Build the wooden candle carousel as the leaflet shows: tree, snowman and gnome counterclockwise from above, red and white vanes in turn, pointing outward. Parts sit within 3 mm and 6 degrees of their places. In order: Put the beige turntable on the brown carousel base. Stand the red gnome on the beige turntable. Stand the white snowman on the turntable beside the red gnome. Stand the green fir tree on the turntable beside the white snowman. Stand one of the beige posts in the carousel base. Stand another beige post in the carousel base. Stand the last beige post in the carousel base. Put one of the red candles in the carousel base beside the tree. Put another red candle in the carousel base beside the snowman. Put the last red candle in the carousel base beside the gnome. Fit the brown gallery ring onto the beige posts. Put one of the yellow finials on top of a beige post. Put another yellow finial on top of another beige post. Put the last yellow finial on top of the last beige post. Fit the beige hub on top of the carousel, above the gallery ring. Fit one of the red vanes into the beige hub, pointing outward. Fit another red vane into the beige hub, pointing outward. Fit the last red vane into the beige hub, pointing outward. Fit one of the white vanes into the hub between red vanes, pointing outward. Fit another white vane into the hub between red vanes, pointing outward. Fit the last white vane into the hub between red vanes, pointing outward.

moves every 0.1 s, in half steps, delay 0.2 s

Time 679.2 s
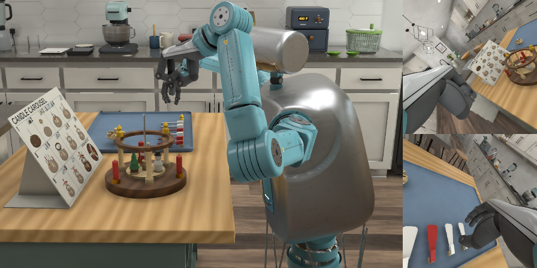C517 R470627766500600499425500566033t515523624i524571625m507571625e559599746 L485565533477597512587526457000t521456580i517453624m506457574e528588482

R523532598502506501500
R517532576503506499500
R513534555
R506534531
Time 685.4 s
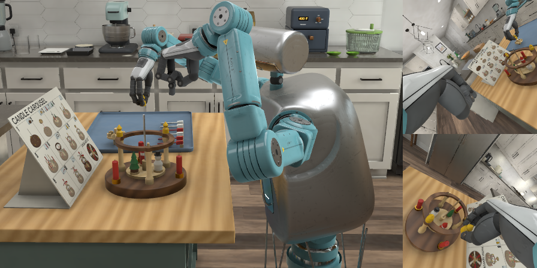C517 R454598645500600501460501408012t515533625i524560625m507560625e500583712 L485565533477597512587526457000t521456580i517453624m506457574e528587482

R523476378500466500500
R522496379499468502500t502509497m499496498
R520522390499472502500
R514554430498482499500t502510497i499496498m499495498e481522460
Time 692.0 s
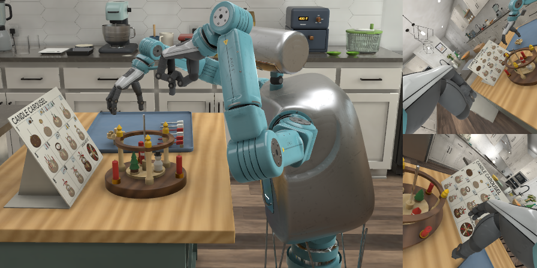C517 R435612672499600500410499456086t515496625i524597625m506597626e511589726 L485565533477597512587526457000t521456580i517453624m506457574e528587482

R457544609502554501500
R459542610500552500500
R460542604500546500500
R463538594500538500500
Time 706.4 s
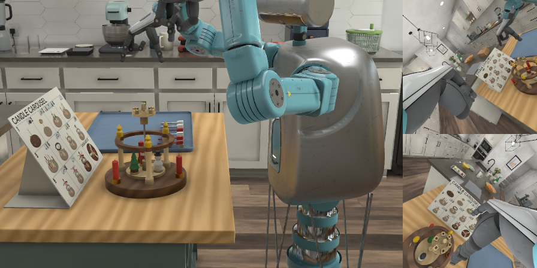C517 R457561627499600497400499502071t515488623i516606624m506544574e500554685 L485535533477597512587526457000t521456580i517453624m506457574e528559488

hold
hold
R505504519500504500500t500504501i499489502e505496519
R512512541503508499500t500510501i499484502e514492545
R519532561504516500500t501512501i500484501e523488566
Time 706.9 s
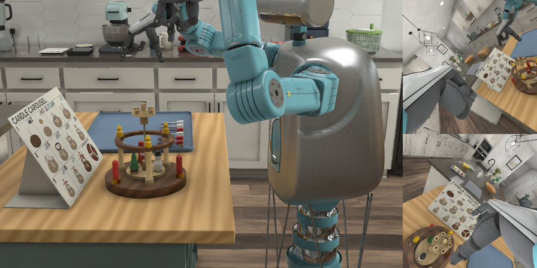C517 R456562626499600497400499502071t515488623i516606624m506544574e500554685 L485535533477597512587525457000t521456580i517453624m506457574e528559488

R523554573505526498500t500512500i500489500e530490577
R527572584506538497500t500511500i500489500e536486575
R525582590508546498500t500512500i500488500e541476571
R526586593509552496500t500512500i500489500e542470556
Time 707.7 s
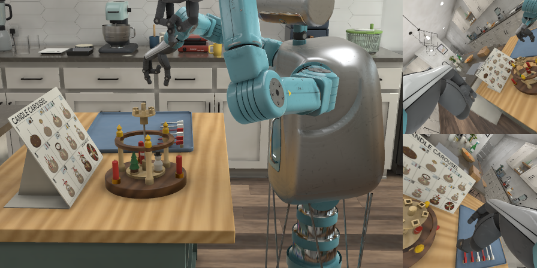C517 R465587658503600506413499549028t515515625i515573626m506544574e513547711 L485535533477597512587526457000t521456580i517453624m506457574e528559488

R525584590508558491500t500502499i500492499e510496510
R524584592506558490500t500502500i500498500e504524518
R523588593506556490500t500505500
R524588592505552491500
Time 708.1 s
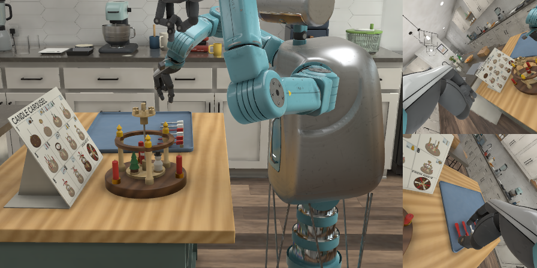C517 R471607680513599508445500584018t515522624i515566625m506543574e517544715 L485535532477597512587526457000t521456580i517453624m506457574e528559488

R525584587505548491500t500503499i500496499
R522576579502540492500t500501500i499500500
R518570570501532494500i500501500
R515562554502522497500i500502500
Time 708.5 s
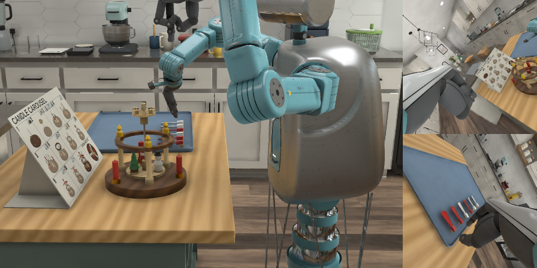C517 R476623697522597505477500597013t515527624i515566625m506544574e518553720 L485535533477597512587526457000t521456580i517453624m506457574e528559488

R511554538501516498500
R505542519
R502532505
R500518500
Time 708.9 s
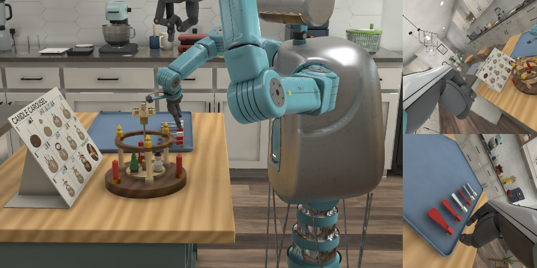C517 R480638709526597501496500600013t515527624i515567625m506544574e520562724 L485535533477597512587526457000t521456580i517453624m506457574e528559488

hold
hold
hold
R497516498
R493534496
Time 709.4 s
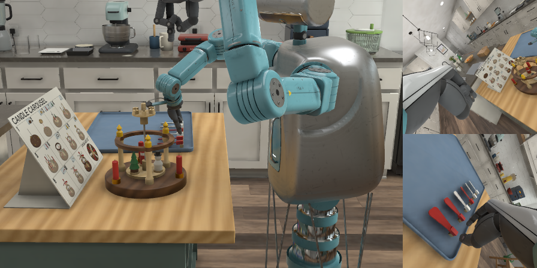C517 R480641710526597501496500600014t515527624i515567625m506544574e520563724 L485535533477597512587526457000t521456580i517453624m506457574e528559488

R495544497
R497542501
R500534500500500500500
R500524500
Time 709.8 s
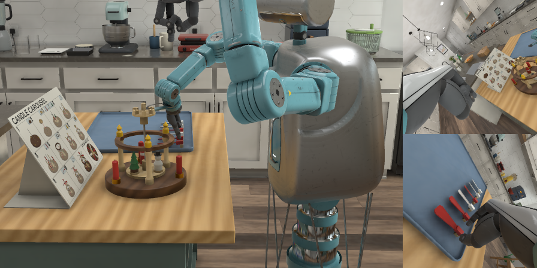C517 R479648709526597501496500600014t515527624i515567625m506544574e517567722 L484535533477597512587525457000t521456580i517453624m506457574e528559488

R500514500
hold
hold
hold
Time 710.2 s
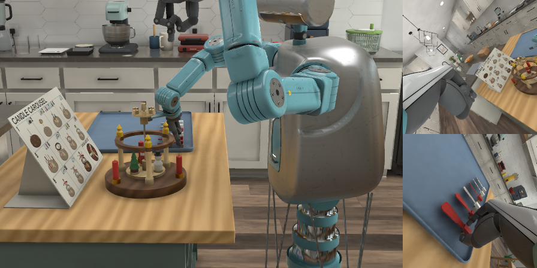C517 R479653709526597501496500600014t515527624i515567625m506544574e517569721 L485535533477597512587525457000t521456580i517453624m506457574e528559488

Rt500505500i500496500
hold
Rt500505500i500496500
Rt500504500i500496500
Rt500504500i500496500
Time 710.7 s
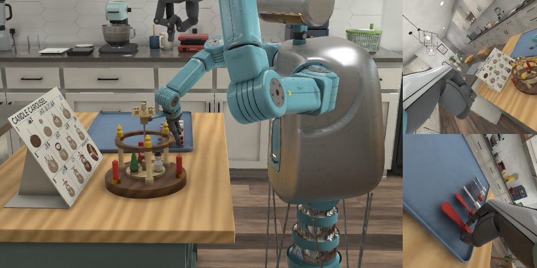C517 R479653709526597501496500600009t515530624i516564625m506544574e517569721 L485535533477597512587526457000t521456580i517453624m506457574e528559488

Rt500504500i500495500
Rt500504500i501495500
Rt500505500i500500499
Rt500503499i501496499
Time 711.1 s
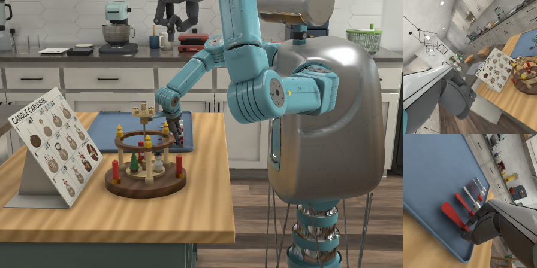C517 R479653709526597501496500600002t515535624i516560626m506544574e517569721 L485535533477597512587525457000t521456580i517453624m506457574e528559488

Rt500507497i501492497m500500498
Rt501509496i502488496m500500497
Rm500500497
R500488500m500500497
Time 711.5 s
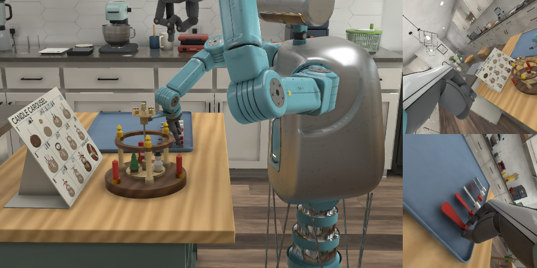C517 R479653709526597501496500600000t515536624i516559625m506544573e517569721 L485535533477597512587525457000t521456580i517453624m506457574e528559488

R500464500m500500497
R496444491500490500500i501490497m500500497e508466507
R488438477500474500500e501460498
R478442465500458500500t501510497m500500497
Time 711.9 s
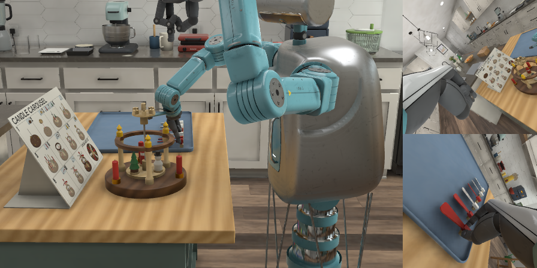C517 R479648709526597501495500600000t515536624i516558625m506544569e518565722 L485535533477597512587525457000t521456580i517453624m506457574e528559488

R475452459500448500500
R475460454500442500500m500500497
R477464455500442500500
R482468455499442502500m500500497e508472502
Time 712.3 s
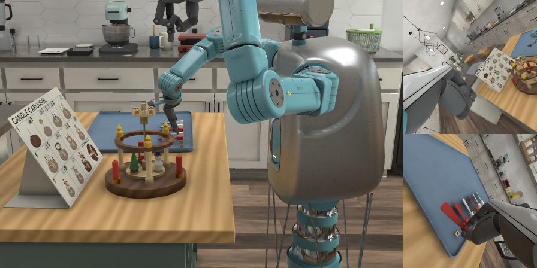C517 R475638703524597508469500595000t515536624i516558625m506544566e518560722 L485535533477597512587525457000t521456580i517453624m506457574e528559488

R485470457497442501500
R488470459498442499500
R492470461498442499500
R492472461499442502500
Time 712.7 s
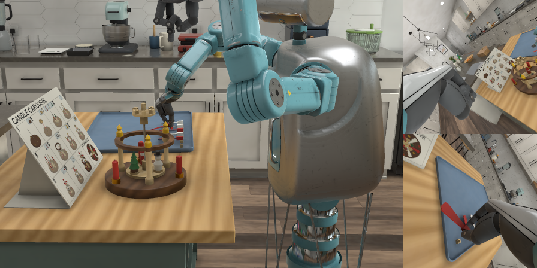C517 R470629692517597518428500569000t515536624i516558625m506544563e520554722 L485535533477597512587526457000t521456580i517453624m506457574e528559488

R494472462499442502500e522486514
R495474463497442501500e525484516
R495474463498442499500
R496474466498442499500
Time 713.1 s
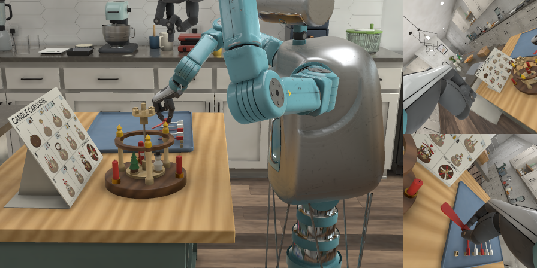C517 R468623684508597524405500532000t515536624i516558625m506544563e524551725 L485535533477597512587526457000t521456580i517453624m506457574e528559488

R496474466498442499500
R497474464497442501500
R497474464497442501500e525494516
R498474467498442499500e523490513
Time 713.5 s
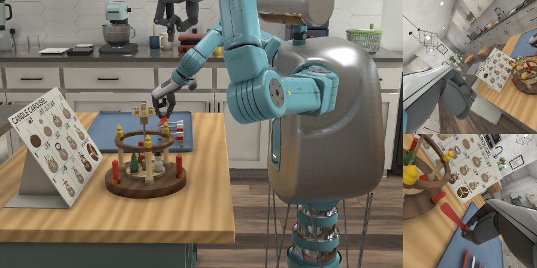C517 R467619678499597524400501494000t515536624i516558625m506544563e528550728 L485535533477597512587526457000t521456580i517453624m506457574e528559488

R498474467498442499500
R496474466498442499500
R496474466498442499500
R498474467498442499500
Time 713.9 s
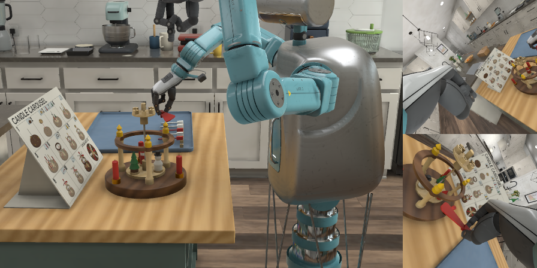C517 R467612669489597520414500448000t515536624i516558625m506544563e533549731 L485535533477597512587526457000t521456580i517453624m506457574e528559488

R498474467500442500500
R499474465500442500500
R497474464501442498500
R497472464499440497500
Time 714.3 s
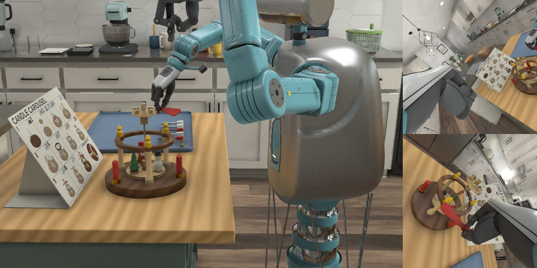C517 R466607661482597513444501417000t515536624i516558625m506544563e532548730 L485535533477597512587526457000t521456580i517453624m506457574e528559488

R498472462498440499500e465506476
R496472461500440500500e465504473
R497472460500442500500e456504464
R496472459501442498500e451506457
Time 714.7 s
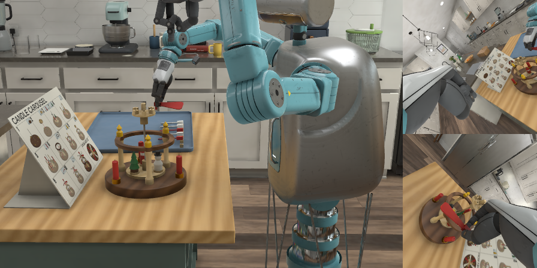C517 R465601654479598505478501402000t515536624i516558625m506544563e527549727 L485535533477597512587525457000t521456580i517453624m506457574e528559488

R495468456501442498500e450502449
R497468452500440500500e448500441
R494464449500440500500e450496430
R494470449500446500500e453496428
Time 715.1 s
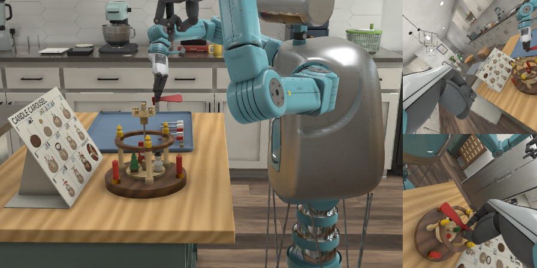C517 R465595645480598497521501402000t515536624i516558625m506544563e517550718 L485535533477597512587525457000t521456580i517453624m506457574e528559488

R495480451501456498500
R497496464501472498500
R498514483500488500500t502510497m500501500
R499520497
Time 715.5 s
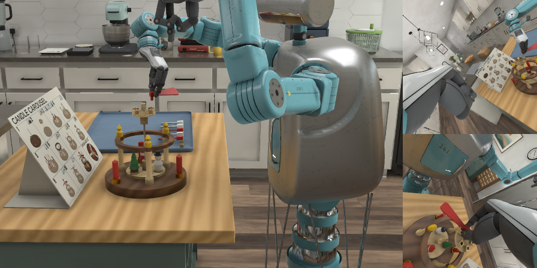C517 R464588634483598489557500418000t515536624i516558625m506544563e507550703 L485535533477597512587525457000t521456580i517453624m506457574e528559488

hold
hold
hold
R499502502499498502500
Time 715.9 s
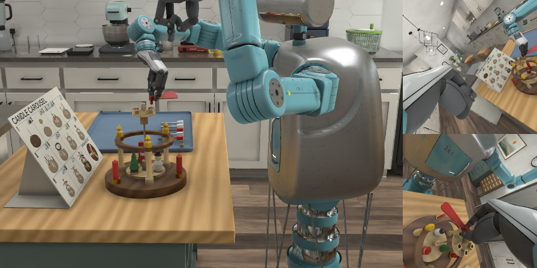C517 R464591632484598488562500421000t516536624i516558625m506545563e506551701 L485535533477597512587525457000t521456580i517453624m506457574e528559488

R499506502497496501500
R497508501496498500500
R497510501
R500512500
